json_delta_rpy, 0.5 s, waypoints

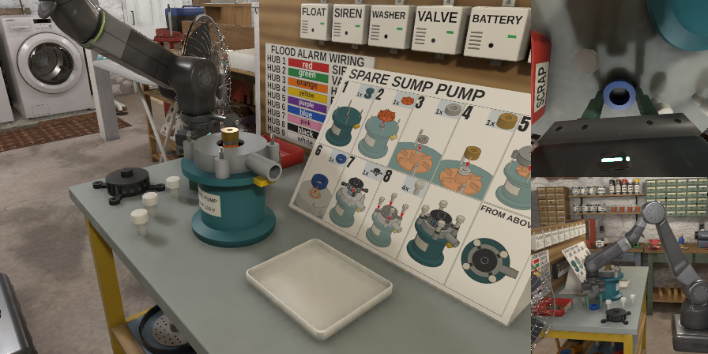R 565 52 19, 0 0 -100, -88 -48 0, 55. Base. Camera 156 -691 396, 57 72 -41, 78 -62 -1

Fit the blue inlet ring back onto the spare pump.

{"arm": {"position": {"x": -1.6, "y": -5.6, "z": 53.2}, "rotation": {"roll": 0.1, "pitch": -0.3, "yaw": 0.0}, "grip": 0.41}, "base": {"forward": 0.0, "left": -0.1, "turn_left": 0.0}}
